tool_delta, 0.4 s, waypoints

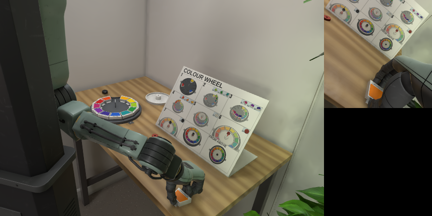R 91 593 541, 1 100 0, 77 -1 64, 37, tips 19 26 149, 31 82 150, 8 82 150, -14 49 80. Base. Camera 615, 2 47 88, 100 -5 0

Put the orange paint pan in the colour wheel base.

R500500498500500500484t501514497i499492498m499493497r500500496 B500500500
